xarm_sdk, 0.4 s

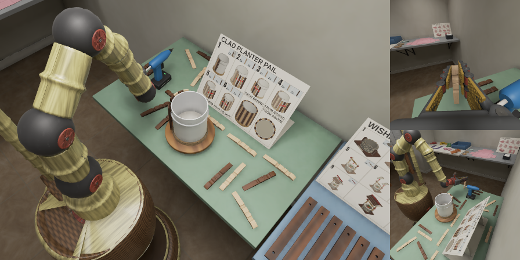R 474 388 163, 31 92 -24, 95 -32 -1, 19. Base. Camera 23 -472 1001, 40 38 -83, 69 -72 0
arm.set_servo_cartesian([473.8, 388.3, 162.7, -176.6, -76.4, 68.1])
arm.set_gripper_position(120)
base.move(0.0, 0.0, 0.0)

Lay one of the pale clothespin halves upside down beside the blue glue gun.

arm.set_servo_cartesian([474.4, 385.0, 154.3, -175.2, -83.4, 66.2])
arm.set_gripper_position(113)
base.move(0.1, 0.0, 0.0)
